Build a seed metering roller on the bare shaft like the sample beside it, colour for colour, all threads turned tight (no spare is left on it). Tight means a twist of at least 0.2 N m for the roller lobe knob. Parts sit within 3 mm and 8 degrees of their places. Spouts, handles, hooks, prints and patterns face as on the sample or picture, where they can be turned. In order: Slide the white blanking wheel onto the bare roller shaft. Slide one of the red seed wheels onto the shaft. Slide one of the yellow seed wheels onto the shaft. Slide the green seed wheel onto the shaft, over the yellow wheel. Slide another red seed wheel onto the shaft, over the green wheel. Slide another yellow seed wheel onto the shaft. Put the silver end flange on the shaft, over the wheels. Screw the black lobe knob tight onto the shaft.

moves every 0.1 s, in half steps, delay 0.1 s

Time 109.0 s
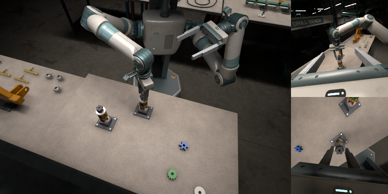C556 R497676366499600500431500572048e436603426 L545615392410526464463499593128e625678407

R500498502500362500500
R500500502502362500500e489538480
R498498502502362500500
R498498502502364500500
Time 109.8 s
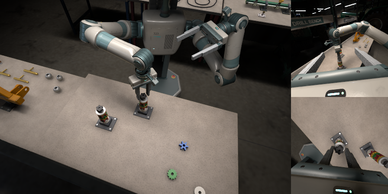C556 R497676366499600500423500436048e432613421 L545615392410526464463499593128e625678407

R498498502502360500500e494534485
R498498502502360500500
R500498502502362500500
R500498502500362500500e499530486
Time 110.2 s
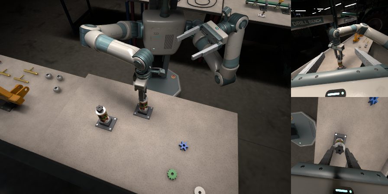C556 R497676366499600500504500400048e431618418 L545615392410526464463499593128e625678407

R500498502500362500500
R500498502500360500500
R500500502500360500500e501528487
R500500502502362500500
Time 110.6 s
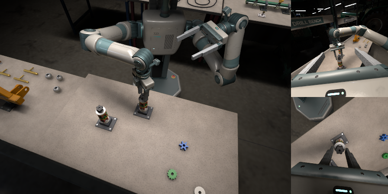C556 R497676366500600500576500435048e430623417 L545615392410526464463499593128e625678407

R500498502500362500500
R500498502500362500500
R500498502500364500500e504522489
R498498502500380500500
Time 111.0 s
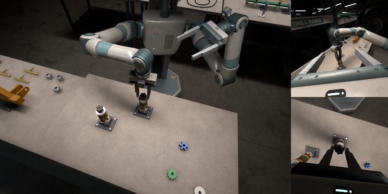C556 R497676366500600500600500509048e430627415 L545615392410526464463499593128e625678407

R500498502500402500500
R498498502500436500500
hold
R500498502
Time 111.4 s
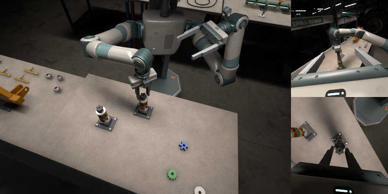C556 R497676366500600500586500551048e430629414 L545615392410526464463499593128e625678407

R500498502500498500481
hold
R500500502
hold
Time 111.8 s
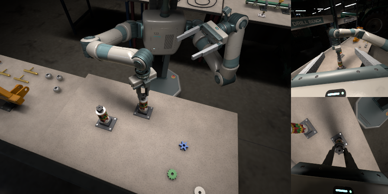C556 R497676366500600500585500553036e430629414 L545615392410526464463499593128e625678407

R500500502500500500492
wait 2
R498500502500526500500
R498500502500552500500
R498500502500588500500e503486503
R498500502500612502500
R498500502500628502500
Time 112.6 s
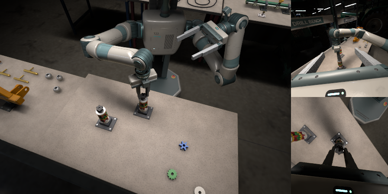C556 R497676366500600500599500514036e430627415 L545615392410526464463499593128e625679407

R498500502500636500500
R498500502500638500500e506476507
R498500502500638502500
R498500502500636502500
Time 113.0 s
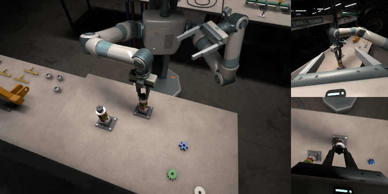C556 R498676366500600500585500447036e430623417 L545615392410526464463499593128e625679407

R498500502500636502500
R498500502500636500500e508474508
R498500502500638500500
R498500502500638502500
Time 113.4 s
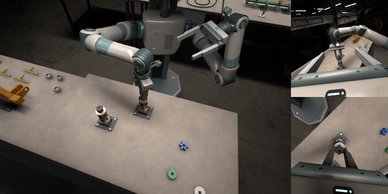C556 R498676366500600500521500402036e431619418 L545615392410526464463499593128e625679407

R498500502500638502500
R498500502500636502500e510472510
R498500502500636500500
R498500502500636500500
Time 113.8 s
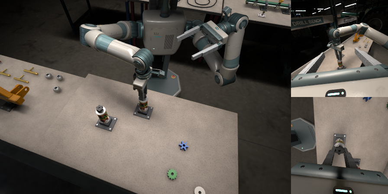C556 R498676366500600500437500423036e432614421 L545615392410526464463499593128e625678407

R498500502500638500500e515468511
R498500502500638500500
R499500504500638500500
R499500504500636500500
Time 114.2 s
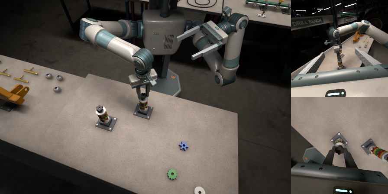C556 R497676366500600500402500482036e434608423 L545615392410526464463499593128e625678407

R499500504500636500500e522466514
R499498504500636500500
R499498504500636500500
R499498504500636500500
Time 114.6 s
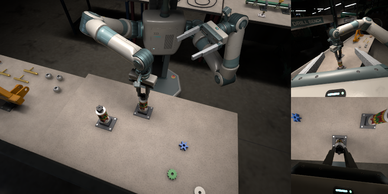C556 R497676366500600500419500558036e437602426 L545615392410526464463499593128e625679407

R499498504500636500500
R500498502500638500500e535462517
R500498502500634500500
R500498502500618500500
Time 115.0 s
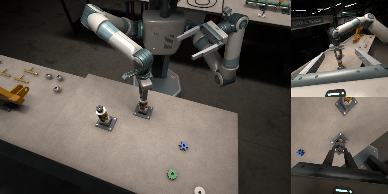C556 R497676366500600500485500599036e441595429 L545615392410526464463499593128e625678407

R500498502500594500500
R498498502498558500500
R498498502498530500513
hold
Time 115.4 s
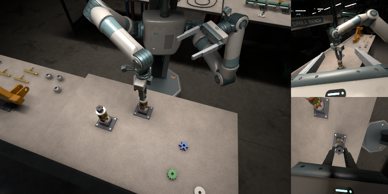C556 R497676366500600500536500593036e444592431 L545615392410526464463499593128e625678407

hold
R500498502
hold
hold
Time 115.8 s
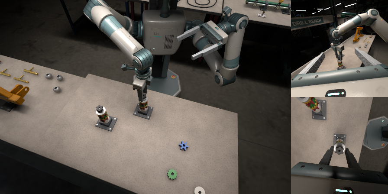C556 R497676366500600500538500593049e444592432 L545615392410526464463499593128e625678407

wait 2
R500498502500474500500
R500498502500446500500e481530478
R498498502500410500500e466550469
R498498502500386500500
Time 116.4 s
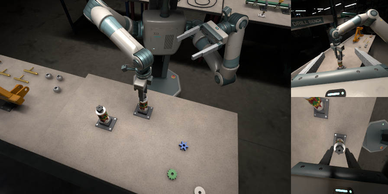C556 R498676366500600500520500598049e441595429 L545615392410526464463499593128e625678407

R498500502500370500500
R498498502500364500500
R500498502500362500500
R500498502500362500500
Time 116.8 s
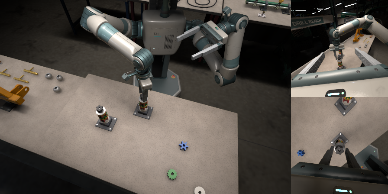C556 R497676366500600500440500580049e436603425 L545615392410526464463499593128e625678407

R500498502500362500500e489538478
R498500502500362500500
R498498502500362500500
R500500502500362500500
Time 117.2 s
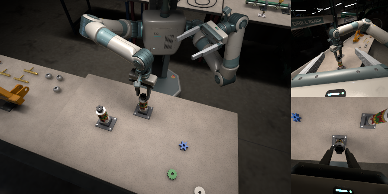C556 R497676366500600500402500521049e433609423 L545615392410526464463499593128e625678407

R500498502500364500500e499524486
R500498502500366500500
R500498502500366500500
R500498502500364500500e496530484
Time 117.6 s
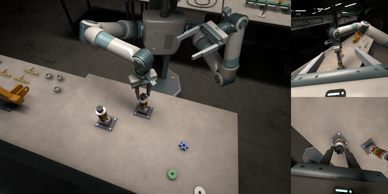C556 R497676366500600500416500445049e432614421 L545615392410526464463499593128e625678407

R498500502502362500500
R498498502500362500500
R500498502500362500500e499530486
R500498502500362500500
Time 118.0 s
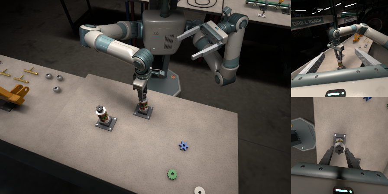C556 R497676366500600500481500402049e431619418 L545615392410526464463499593128e625678407

R500498502500360500500
R500498502500360500500e503528485
R500498502500360500500
R500500502500362500500
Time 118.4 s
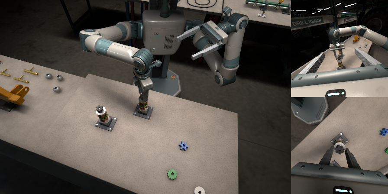C556 R497676366500600500567500426049e430623417 L545615392410526464463499593128e625678407

R500498502500362500500
R498500502500362502500e506524488
R498498502500362502500
R500498502500364502500
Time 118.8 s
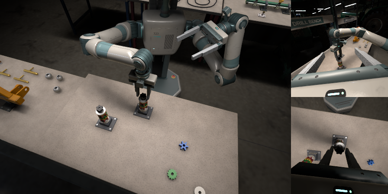C556 R497676366500600500599500487049e430627415 L545615392410526464463499593128e625678407

R500498502500380500500
R500498502500402500500e505514493
R500500502500436500500
hold
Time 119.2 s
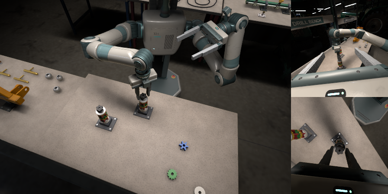C556 R497676366500600500586500552049e430630414 L545615392410526464463499593128e625678407

hold
R500498502500498500480
hold
hold
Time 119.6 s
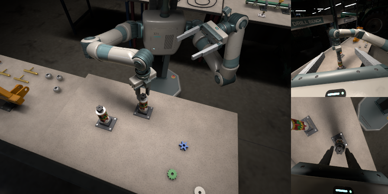C556 R497676366500600500581500559036e431630414 L545615392410526464463499593128e625678407

hold
hold
R498498502500500500492
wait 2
R498498502500526500500
R498498502500554500500
R498498502500590500500
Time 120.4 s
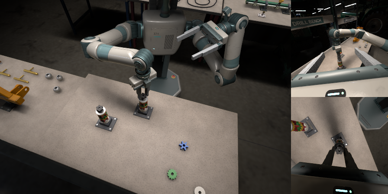C556 R497676366500600500587500549036e430630414 L545615392410526464463499593128e625678407

R498498502500614500500
R498498502500630500500e501480506
R498498502500636500500
R498498502500638500500
